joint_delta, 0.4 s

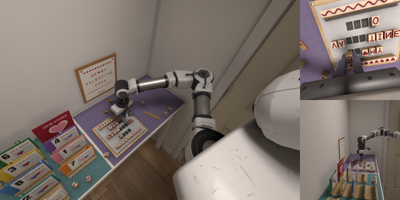R joints 47 99 -98 118 -85 79 52, 662 81 53, -1 -1 -100, -30 95 -1, 15. Torso joints 611. Base. Camera 218 287 780, 50 -43 -75, -52 -85 14

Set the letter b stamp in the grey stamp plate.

R493494493495495495523485 B500500500
